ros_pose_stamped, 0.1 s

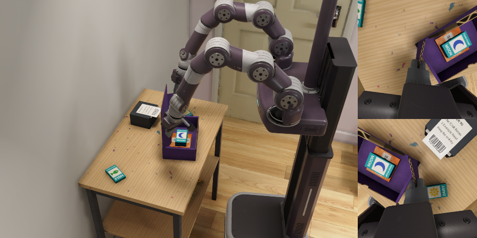R 526 -144 187, 23 20 -95, 65 -76 0, 2. L 524 137 190, 24 -20 -95, -65 -76 -1, 2. Base. Camera 318 1453 1403, 9 -76 -65, -99 -11 -1
right_pose: {position: {x: 0.5256, y: -0.1444, z: 0.1872}, orientation: {x: -0.927, y: -0.340, z: -0.147, w: 0.056}}
right_gripper: {position: 0.0018}
left_pose: {position: {x: 0.5237, y: 0.1369, z: 0.1900}, orientation: {x: 0.925, y: -0.344, z: 0.149, w: 0.052}}
left_gripper: {position: 0.0018}
base: {forward: 0.0000, left: 0.0000, turn_left: 0.000}

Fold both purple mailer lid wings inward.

right_pose: {position: {x: 0.5197, y: -0.1376, z: 0.1864}, orientation: {x: -0.953, y: -0.262, z: -0.146, w: 0.044}}
right_gripper: {position: 0.0005}
left_pose: {position: {x: 0.5194, y: 0.1296, z: 0.1893}, orientation: {x: 0.951, y: -0.267, z: 0.153, w: 0.040}}
left_gripper: {position: 0.0005}
base: {forward: -0.0001, left: 0.0000, turn_left: 0.000}
